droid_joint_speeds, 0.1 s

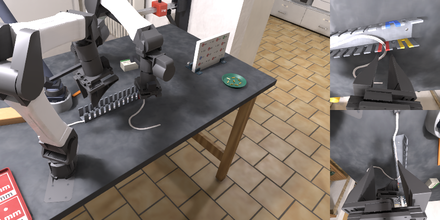R joints 66 -18 119 70 96 33, 131 -122 919, 16 10 -98, -55 84 -1, 55. L joints 51 36 77 66 90 -27, 316 7 830, 0 -1 -100, 98 21 0, 25. Camera 236 -794 1450, 16 75 -65, 99 -14 8

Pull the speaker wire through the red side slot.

[-0.57, 0.18, -0.22, 0.14, -0.14, -0.45, 0.10, -0.09, -0.31, -0.29, 0.47, 0.00, -0.17, 0.48]
